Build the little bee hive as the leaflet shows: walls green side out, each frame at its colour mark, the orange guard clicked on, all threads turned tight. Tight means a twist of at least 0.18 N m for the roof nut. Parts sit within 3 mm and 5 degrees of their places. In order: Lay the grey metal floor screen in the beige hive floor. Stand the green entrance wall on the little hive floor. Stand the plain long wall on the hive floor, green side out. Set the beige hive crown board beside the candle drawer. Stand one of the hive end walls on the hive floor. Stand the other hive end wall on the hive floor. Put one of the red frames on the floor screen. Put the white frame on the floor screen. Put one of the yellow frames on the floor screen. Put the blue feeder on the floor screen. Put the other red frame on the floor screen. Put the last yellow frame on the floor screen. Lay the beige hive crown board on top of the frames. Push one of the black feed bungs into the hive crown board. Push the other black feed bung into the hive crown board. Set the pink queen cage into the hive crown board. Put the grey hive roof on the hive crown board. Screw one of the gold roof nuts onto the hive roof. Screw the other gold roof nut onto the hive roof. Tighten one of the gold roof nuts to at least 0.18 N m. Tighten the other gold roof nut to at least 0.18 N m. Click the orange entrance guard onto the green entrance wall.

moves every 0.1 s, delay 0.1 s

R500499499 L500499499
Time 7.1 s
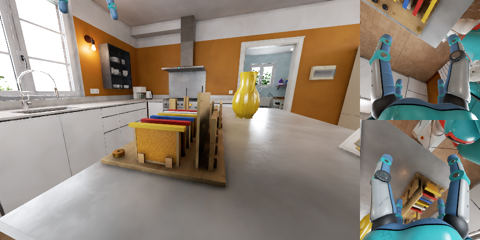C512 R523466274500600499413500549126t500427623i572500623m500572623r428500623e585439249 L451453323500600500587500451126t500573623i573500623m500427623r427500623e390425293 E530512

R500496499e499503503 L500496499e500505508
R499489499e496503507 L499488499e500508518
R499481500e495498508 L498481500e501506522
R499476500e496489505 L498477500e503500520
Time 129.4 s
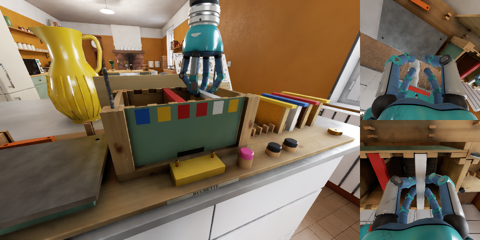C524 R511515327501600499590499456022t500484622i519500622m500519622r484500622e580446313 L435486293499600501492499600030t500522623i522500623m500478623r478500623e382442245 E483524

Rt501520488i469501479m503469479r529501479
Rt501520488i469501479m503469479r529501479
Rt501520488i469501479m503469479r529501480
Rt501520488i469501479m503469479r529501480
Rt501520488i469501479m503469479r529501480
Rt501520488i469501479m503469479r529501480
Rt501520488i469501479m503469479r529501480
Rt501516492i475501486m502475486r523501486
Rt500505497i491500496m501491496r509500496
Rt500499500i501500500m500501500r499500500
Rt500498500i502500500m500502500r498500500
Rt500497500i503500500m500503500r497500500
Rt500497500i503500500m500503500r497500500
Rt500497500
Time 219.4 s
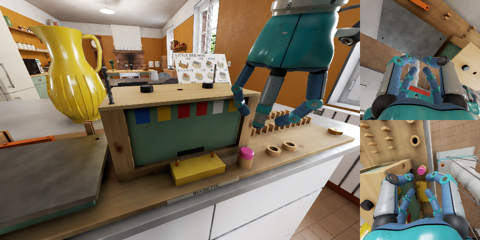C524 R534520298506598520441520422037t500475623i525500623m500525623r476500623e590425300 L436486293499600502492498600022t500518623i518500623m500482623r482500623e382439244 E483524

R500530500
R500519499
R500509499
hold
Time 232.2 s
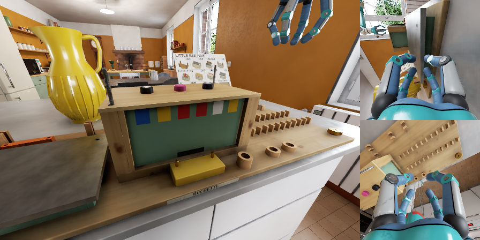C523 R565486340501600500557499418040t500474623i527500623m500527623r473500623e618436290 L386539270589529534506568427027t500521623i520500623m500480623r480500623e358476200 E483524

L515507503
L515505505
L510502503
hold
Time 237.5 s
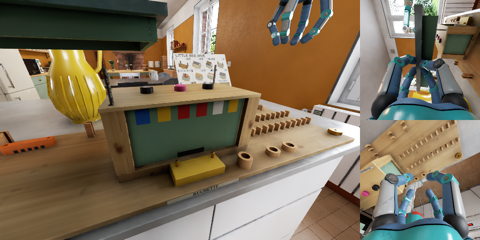C524 R565487340501600500557499418040t500474623i527500623m500527623r473500623e618436290 L419489286593491535531570435010t500507621i516500623m500484623r491500621e359465201 E483524

L541496519t501476482i457498451m502544448r537497464
L541496519t501476482i457498450m502544447r537497463
L540496519500501498500t501476482i457498450m502544447r537497464
L540496519t501477482i457498450m502544447r537497464
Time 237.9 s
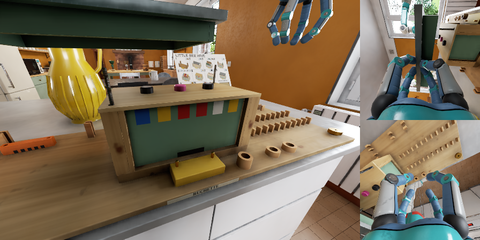C524 R565486340501600500557499418040t500474623i527500623m500527623r473500623e618436290 L437488295593491535531570435010t500507621i516500623m500484623r491500621e360470213 E483524

L540496519t501477483i457497450m502544447r537496464
L539498518t501477483i457497450m502544447r537496465
L536501517t501477483i457497449m502544446r537496464
L528508513t501477483i457497449m502544446r537496464
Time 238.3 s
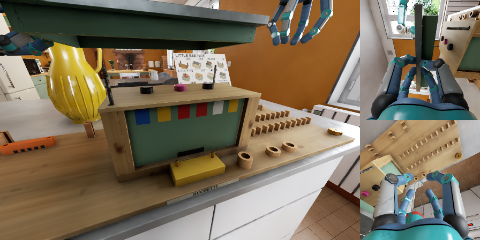C524 R565486340501600500557499418040t500474623i527500623m500527623r473500623e618436290 L454488304594491534530569435010t500507621i516500623m500484623r491500621e365475227 E483524

L520513509t501477483i457497449m502544446r537496465
L510513504t501478484i457497449m502543446r537496465
L503508501t501478484i457497449m502543446r537496466
L501503499t501478484i457497449m502543446r537496466
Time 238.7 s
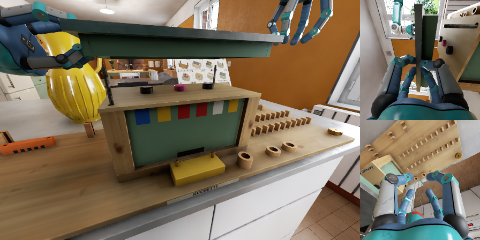C524 R565486340501600500557499418040t500474623i527500623m500527623r473500623e618436290 L463493309594492534530569435010t500507621i516500623m500484623r491500621e369480235 E483524

Lt501478485i457497449m502543446r536496466
Lt501478485i457497449m502543446r536496466
L500498498t501478484i457497448m502543445r536496466
Lt501479485i457497448m502543445r536496466
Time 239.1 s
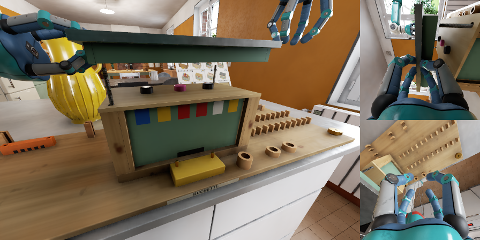C524 R565486340501600500557499418040t500474623i527500623m500527623r473500623e618436290 L463494309594492534530569435010t500507621i516500623m500484623r491500621e369481235 E483524

Lt502479485i457497448m502543445r536495467
Lt502479485i457497448m502543445r536495467
Lt502479486i457497448m502543445r536495467
Lt502479486i457497448m502543445r536495467
Lt502479486i457497448m502543445r536495468
Lt502479486i457497447m502543444r536495467
L501500499t502480486i457497447m502543444r536495467
L500503499t502480486i457497447m502543444r536495468
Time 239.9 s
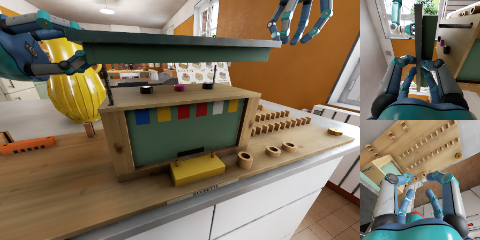C524 R565486340501600500557499418040t500474623i527500623m500527623r473500623e618436290 L463494309594492534530569435010t500507621i516500623m500484623r491500621e369481235 E483524

L500507498500500498500t502480486i458497447m502543444r535495468
L500509497t502480486i458497447m502543443r535495468
L501508497t502480486i458497447m502543443r535495468
L501505498501501499500t502480487i458497447m502543444r535494469
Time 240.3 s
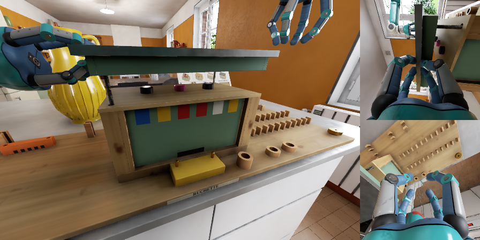C524 R565486340501600500557499418040t500474623i527500623m500527623r473500623e618436290 L463498308594492534530569434010t500507621i516500623m500484623r491500621e369483235 E483524

Lt502480487i458497447m502543443r535494469
Lt502480487i458497447m502543443r535494469
Lt502480487i458497447m502543443r535494469
Lt502480487i458497447m502543443r535494469
Lt502480487i458497447m502543443r535494470
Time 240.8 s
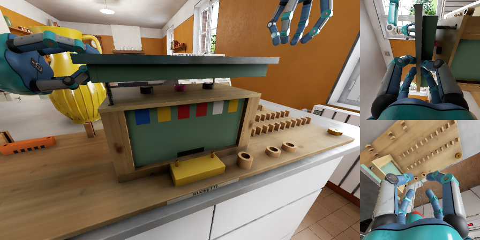C524 R565486340501600500557499418040t500474623i527500623m500527623r473500623e618436290 L463500308594493534529569434010t500507621i516500623m500484623r491500621e370484235 E483524

Lt502480487i458497447m502543443r535494470
Lt502480487i458497447m502543443r535494470
Lt502480487i458497446m502543443r535494470
L500498498t502480487i458497446m502543443r535494470
L500499498t502480487i458497446m502543443r534493470
Lt502480487i458497446m502543443r534493470
L501500498t502481487i458497446m502543443r534493470
L501502498500500497500t502481487i458497446m502543443r534493470
